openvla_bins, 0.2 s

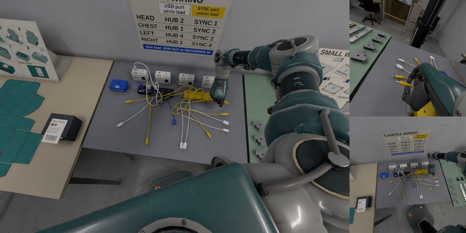R 247 -74 792, 26 49 83, -35 85 -39, 0, tips 18 35 106, 19 57 108, 6 45 63, -10 43 56, -22 42 51. Base. Head -18 65. Camera 741, 0 -41 -91

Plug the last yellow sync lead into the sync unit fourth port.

127 123 122 135 118 153 0 128 128 128 127 129 128 128 128 128 128 128 128 128 128 128 128 128 128 128 128
